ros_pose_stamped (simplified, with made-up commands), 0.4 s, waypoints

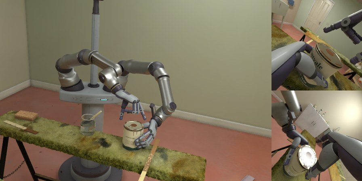R 687 206 167, 29 11 -95, 46 86 24, 71, tips 17 -12 136, 28 114 138, 5 36 98, -11 31 88. L 690 223 60, 17 -92 -36, -98 -18 0, 104, tips 17 10 136, 28 -113 138, 6 -107 138, -17 -106 134. Camera 1889 15 805, -92 15 -37, 13 99 9
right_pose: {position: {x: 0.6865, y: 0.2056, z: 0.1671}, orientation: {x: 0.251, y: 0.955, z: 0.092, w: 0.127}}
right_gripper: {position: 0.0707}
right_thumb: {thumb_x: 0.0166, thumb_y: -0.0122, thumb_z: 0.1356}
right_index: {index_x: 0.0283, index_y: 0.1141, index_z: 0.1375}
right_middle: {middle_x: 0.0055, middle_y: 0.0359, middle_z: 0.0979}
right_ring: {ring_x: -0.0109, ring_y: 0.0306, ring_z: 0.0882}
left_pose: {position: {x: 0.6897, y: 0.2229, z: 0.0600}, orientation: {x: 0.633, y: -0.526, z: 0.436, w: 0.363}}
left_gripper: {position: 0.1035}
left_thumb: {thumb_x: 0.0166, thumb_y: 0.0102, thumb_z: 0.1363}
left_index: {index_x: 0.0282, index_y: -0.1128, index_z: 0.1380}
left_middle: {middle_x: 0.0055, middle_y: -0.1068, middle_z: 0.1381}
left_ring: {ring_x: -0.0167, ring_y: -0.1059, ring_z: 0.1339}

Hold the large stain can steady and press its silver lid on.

right_pose: {position: {x: 0.6865, y: 0.2058, z: 0.1670}, orientation: {x: 0.250, y: 0.955, z: 0.092, w: 0.127}}
right_gripper: {position: 0.0553}
right_thumb: {thumb_x: 0.0831, thumb_y: 0.0781, thumb_z: 0.1047}
right_index: {index_x: 0.0330, index_y: 0.1547, index_z: 0.1101}
right_middle: {middle_x: 0.0055, middle_y: 0.1393, middle_z: 0.1318}
right_ring: {ring_x: -0.0169, ring_y: 0.1081, ring_z: 0.1318}
left_pose: {position: {x: 0.6900, y: 0.2227, z: 0.0598}, orientation: {x: 0.634, y: -0.526, z: 0.435, w: 0.364}}
left_gripper: {position: 0.0889}
left_thumb: {thumb_x: 0.0182, thumb_y: -0.0098, thumb_z: 0.1403}
left_index: {index_x: 0.0282, index_y: -0.1018, index_z: 0.1410}
left_middle: {middle_x: 0.0055, middle_y: -0.0983, middle_z: 0.1380}
left_ring: {ring_x: -0.0178, ring_y: -0.1032, ring_z: 0.1339}
